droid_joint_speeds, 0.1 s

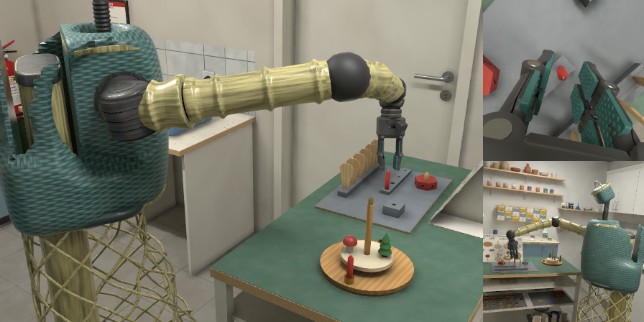R joints 102 26 63 77 101 85 -19, 866 -172 976, -11 -23 -97, -91 41 0, 32. Torso joints 718. Base. Camera -107 -1533 1667, 31 87 -39, 94 -34 -2

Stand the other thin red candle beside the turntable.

[-0.09, 0.01, -0.05, 0.00, -0.06, -0.10, 0.01, 0.71, 0.000, 0.000, 0.000, 0.00]
